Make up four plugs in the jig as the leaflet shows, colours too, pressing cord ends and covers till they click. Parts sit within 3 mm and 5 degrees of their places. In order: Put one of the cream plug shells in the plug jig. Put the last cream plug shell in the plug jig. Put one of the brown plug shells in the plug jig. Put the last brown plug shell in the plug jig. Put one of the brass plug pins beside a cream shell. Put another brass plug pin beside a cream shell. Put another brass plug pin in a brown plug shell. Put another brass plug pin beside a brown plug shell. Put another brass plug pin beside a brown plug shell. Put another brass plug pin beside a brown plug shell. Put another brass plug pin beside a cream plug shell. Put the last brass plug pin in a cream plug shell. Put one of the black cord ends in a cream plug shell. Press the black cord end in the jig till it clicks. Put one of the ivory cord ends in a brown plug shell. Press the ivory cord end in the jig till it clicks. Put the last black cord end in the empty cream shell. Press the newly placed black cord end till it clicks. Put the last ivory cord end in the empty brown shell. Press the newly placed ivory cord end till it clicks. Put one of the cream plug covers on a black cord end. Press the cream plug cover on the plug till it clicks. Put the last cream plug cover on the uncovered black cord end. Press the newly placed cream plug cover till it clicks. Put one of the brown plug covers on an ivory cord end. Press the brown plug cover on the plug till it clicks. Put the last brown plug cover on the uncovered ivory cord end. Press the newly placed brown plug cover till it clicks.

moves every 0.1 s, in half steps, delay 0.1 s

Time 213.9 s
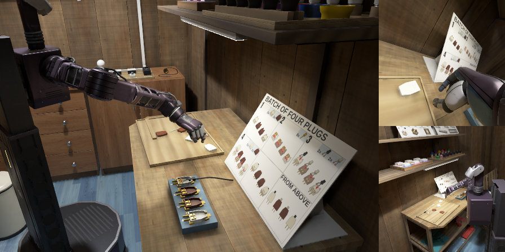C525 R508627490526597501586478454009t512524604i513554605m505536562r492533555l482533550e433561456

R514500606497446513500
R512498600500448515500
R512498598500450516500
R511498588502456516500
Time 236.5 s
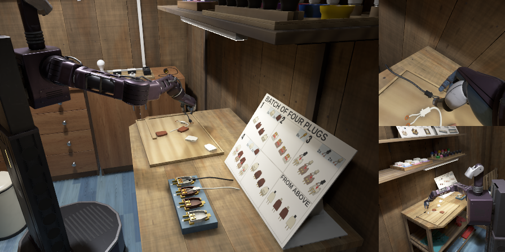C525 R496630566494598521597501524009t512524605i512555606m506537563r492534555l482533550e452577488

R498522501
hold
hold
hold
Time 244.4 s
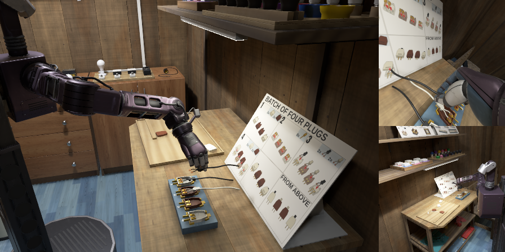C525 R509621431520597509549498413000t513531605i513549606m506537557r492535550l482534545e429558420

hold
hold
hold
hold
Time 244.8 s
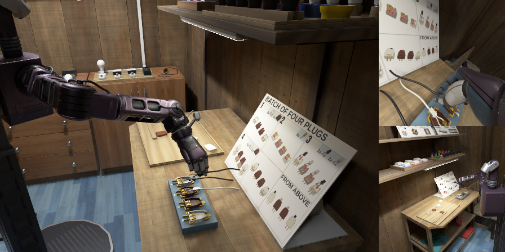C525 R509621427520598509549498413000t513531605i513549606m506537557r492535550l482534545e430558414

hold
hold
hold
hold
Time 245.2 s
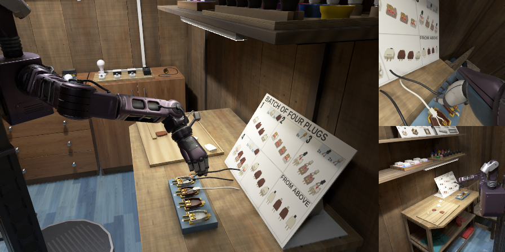C525 R509621426520597509549498413000t513531605i513549606m506537557r492535550l482534545e430558415

hold
hold
R501498481500508500500
R503498456501516498500
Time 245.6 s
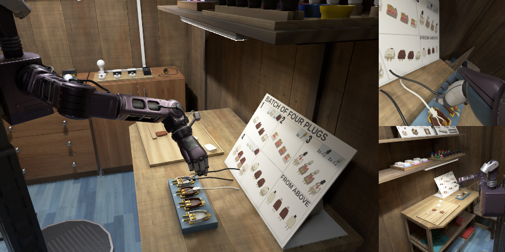C525 R509621426520597509549498413000t513531605i513549606m506537557r492535550l482534545e430558415

R506500428503526495500
R508504413505532495500
R508514411505534495500
R506526422503530495500
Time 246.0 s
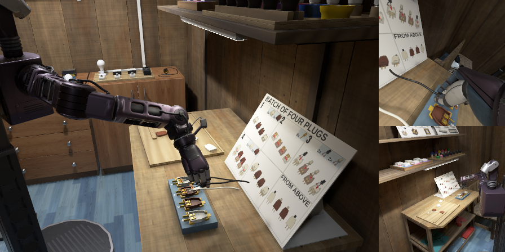C525 R511622410525597507531499405000t513531605i513549606m506537557r492535550l482534545e429558414

R505538447501520498500t501508497i501491497
R503546472499512498500t501509497m500500499
R499542490t501510497i501490497r500500499
R498532499500502500500t502511496i502489496m500500498r500501498l500500499
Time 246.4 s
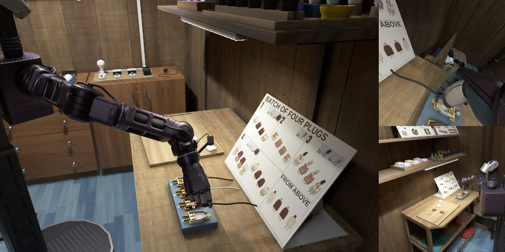C525 R512630400527596505518500402000t513531605i513549606m506537556r492535550l482534545e432561417

R498516501t501510497i501490497m500500498
R499506502t501507498i501493498
Rt501506498m500500501r500500501
Rl501500501
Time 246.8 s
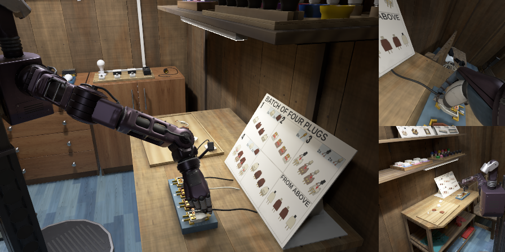C525 R512633400527596505518501402000t513531605i513549606m506537554r492536548l482534544e434563418

Rm500500502r500499502
hold
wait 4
R498498501499494496500
R498498499500490494500
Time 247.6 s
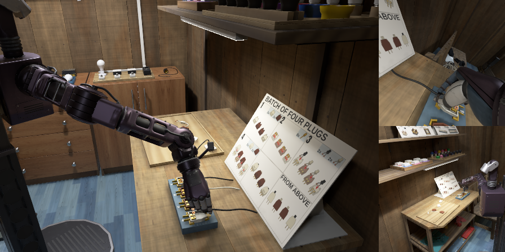C525 R512633400527596505518500402000t513531605i513549606m506537557r492535551l482534545e434563418

R496502499501492496500
R498506501
R499506502
R499506502
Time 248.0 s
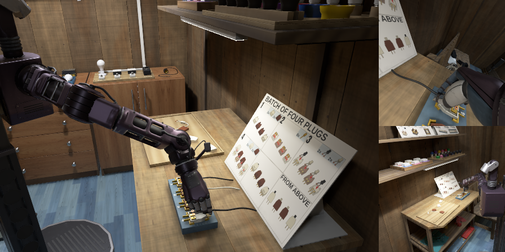C525 R512634400529595507522500403000t513531605i513549606m506537557r492535551l482534545e433562417

hold
hold
R499500502
hold
Rt499507499l500499501
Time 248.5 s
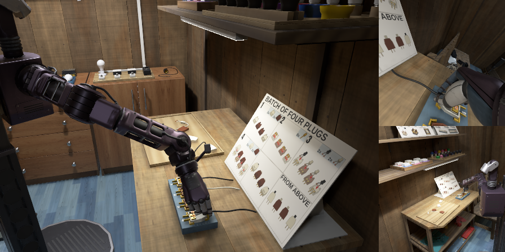C525 R512635400529595507522500403000t513531605i513549606m506537557r492535551l482534545e433562417

hold
hold
hold
Rt501507498
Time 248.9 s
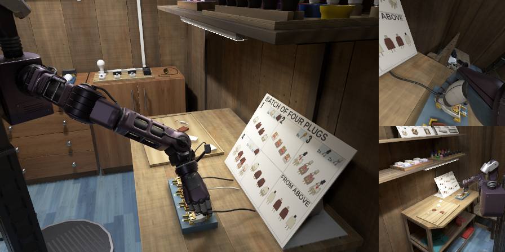C525 R512635400529595507522500403000t512531605i513549606m506537557r492535551l482533546e433562418

R499498502
hold
hold
R499498502500504500500
R499500502498506501500
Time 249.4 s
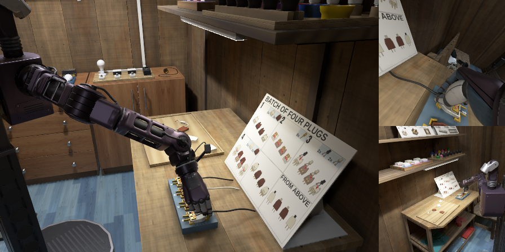C525 R512635400529595507522500402000t512531605i513549606m506537557r492535551l482533546e433562418

hold
R501504502498502501500
hold
R499504502
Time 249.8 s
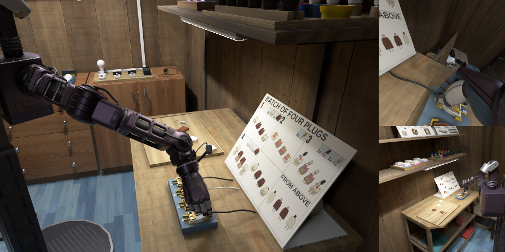C525 R512636400529596505519499402000t512531605i513549606m506537557r492535551l482533546e434563418

hold
hold
hold
Rt501505498i501495498
Rt500502499i500498499
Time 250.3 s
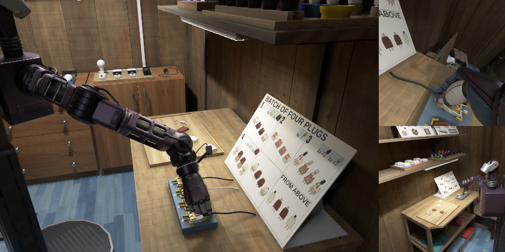C525 R512636400529596505519499402000t512531605i513549606m506537557r492535551l482533546e434563419

Rt500499500i500501500
Rt500497500i500503500
Rt500495500i499505500
Rt500493499i499506499m500500502r500500502l500500501
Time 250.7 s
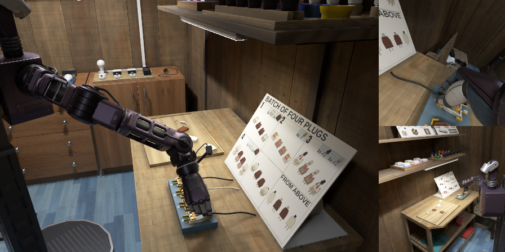C525 R512636400529596505519499402002t512529605i513551606m506537557r492535551l482533546e434563419

Rt500496499i499503499m500499503
Ri500500499m499500504l500500501
Ri500499500m499499503r500500502l500500501
R499494502t500501500m500500502l500500501
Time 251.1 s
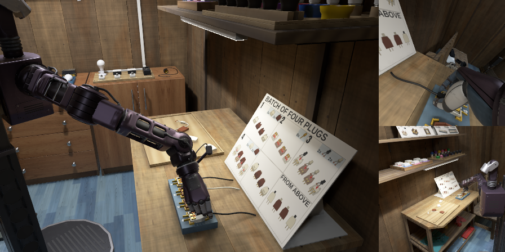C525 R512636400529596505519499402009t512524604i513555605m506536560r492535552l482533547e434563419

R499490502m500500502r500500502l500500501
R499486502i500499500l500500501
R499484502l500500501
Rr500499501l500500501
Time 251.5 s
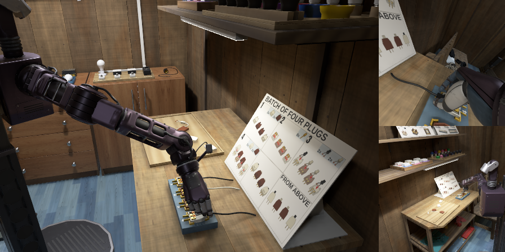C525 R512635400529595505519499402008t512525604i513555605m505536562r492534555l482533548e434563418

hold
R499498502l501500501
hold
hold
R491496506503500503500
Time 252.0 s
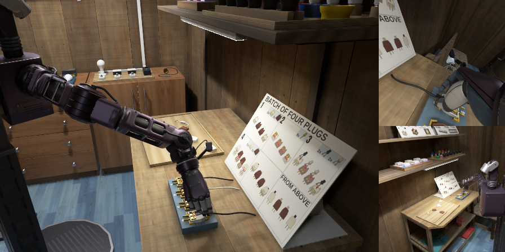C525 R512634400529596505519499402008t512525604i513554605m505536562r492534556l482533550e433562418

R485496512506500507500
R483496513508500506500
R483496513506500507500
R488502509
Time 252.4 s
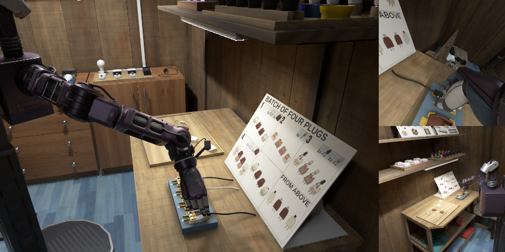C525 R510633402526596509519504402008t512525604i513554605m505536562r492534556l482533550e432561417

R495508505502500501500
R499512502
R501512502
R501516504
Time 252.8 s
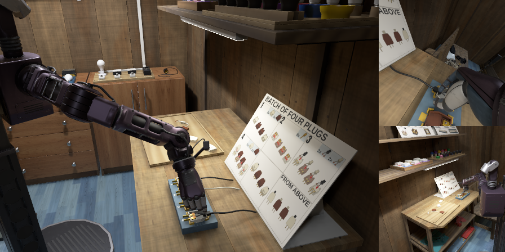C525 R509634402525596510519505402007t512525604i513553605m505536562r492534556l482533550e432561416

R499518504
Ri499503501
hold
R502506506i499505502
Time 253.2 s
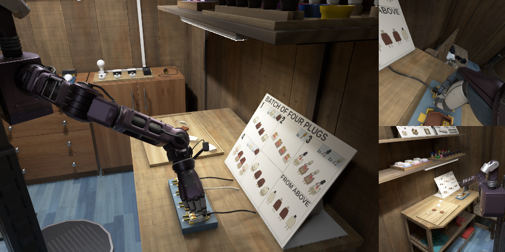C525 R508634402525596510519505402006t512525604i513551604m505536562r492534556l482533550e432561417

R502496506
R502490506i498506502
R501484504i499505501
hold
